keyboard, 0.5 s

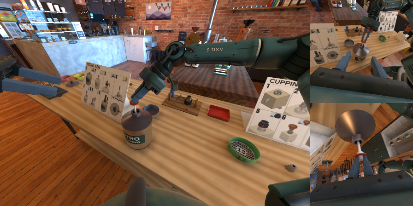R -76 221 323, -70 69 -21, 29 1 -96, 12. L -261 123 238, 74 52 41, 49 0 -87, 60. Base. Head -8 37. Camera 473, 0 60 80, 100 0 0

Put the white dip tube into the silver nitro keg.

R> f14 s1 x5
